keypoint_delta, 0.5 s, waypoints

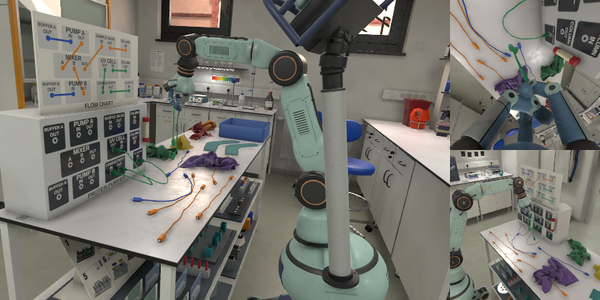R -169 156 1141, -18 93 32, -46 -37 81, 18, tips 0 31 95, -4 -3 134, 13 -7 112. Base. Camera 455, 2 25 97, 100 -8 0

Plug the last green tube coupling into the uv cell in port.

R500500500502501496498498504t500497507i497499498m505496484
